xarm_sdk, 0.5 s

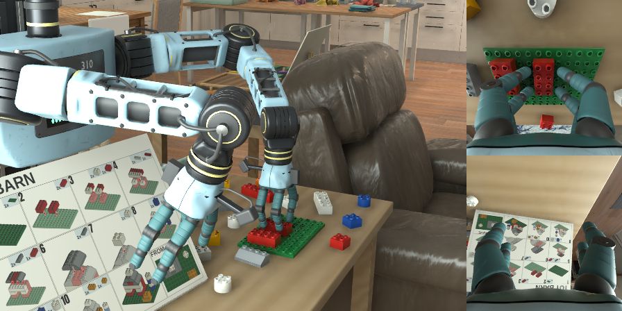R 531 -235 201, -39 -4 -92, 10 -99 0, 112, tips 19 -66 131, 19 66 131, -19 66 131, -19 -66 131. L 424 289 35, 1 -1 -100, -7 100 -1, 38, tips 19 26 130, 19 -27 130, -19 -26 131, -19 27 130. Base. Camera 1071 -958 626, -50 81 -30, 85 52 1
right.set_servo_cartesian([531.1, -234.9, 200.9, -179.7, 23.1, 6.1])
right.set_gripper_position(850)
right.move_thumb(18.6, -65.9, 131.2)
right.move_index(18.6, 65.7, 131.2)
right.move_middle(-18.6, 65.8, 131.2)
right.move_ring(-18.6, -65.7, 131.2)
left.set_servo_cartesian([424.0, 289.2, 34.7, -179.7, 0.6, -175.9])
left.set_gripper_position(287)
left.move_thumb(18.6, 26.5, 130.0)
left.move_index(18.6, -27.4, 130.2)
left.move_middle(-18.6, -26.1, 130.6)
left.move_ring(-18.6, 26.6, 130.4)
base.move(0.0, 0.0, 0.0)

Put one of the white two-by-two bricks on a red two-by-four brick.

right.set_servo_cartesian([530.5, -234.8, 201.2, -179.7, 23.1, 6.1])
right.move_middle(-18.6, 65.7, 131.2)
left.set_servo_cartesian([397.2, 400.4, 83.1, -180.3, 0.2, -195.3])
left.set_gripper_position(377)
left.move_thumb(18.6, 32.5, 131.0)
left.move_index(18.6, -32.7, 131.2)
left.move_middle(-18.6, -32.1, 131.6)
left.move_ring(-18.6, 32.4, 131.3)
base.move(0.1, 0.0, 0.0)
